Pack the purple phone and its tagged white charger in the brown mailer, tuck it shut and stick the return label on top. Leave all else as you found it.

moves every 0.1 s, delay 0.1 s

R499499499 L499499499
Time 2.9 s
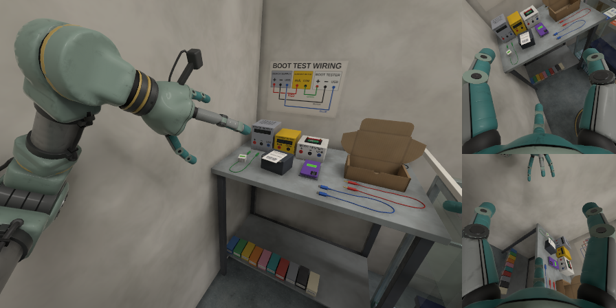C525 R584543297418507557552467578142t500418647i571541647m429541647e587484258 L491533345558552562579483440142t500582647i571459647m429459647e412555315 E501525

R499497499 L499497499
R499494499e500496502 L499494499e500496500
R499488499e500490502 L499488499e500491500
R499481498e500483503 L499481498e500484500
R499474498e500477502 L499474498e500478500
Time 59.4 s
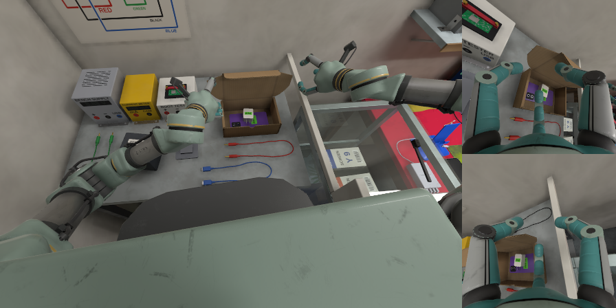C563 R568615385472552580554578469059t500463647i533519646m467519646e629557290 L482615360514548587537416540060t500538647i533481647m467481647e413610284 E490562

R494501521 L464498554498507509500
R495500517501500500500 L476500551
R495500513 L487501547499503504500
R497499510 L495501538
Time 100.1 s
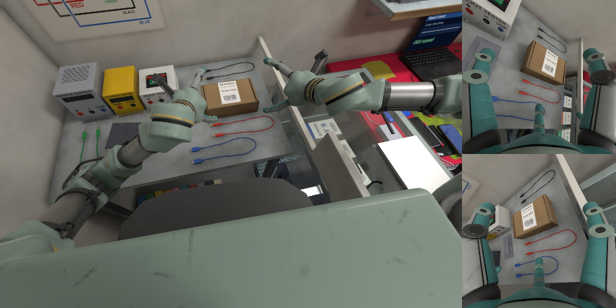C563 R538609362465557574551578464142t500418646i571541647m429541647e624559298 L475609350504557582533422553142t500582646i571459646m429459646e417613283 E490562

done
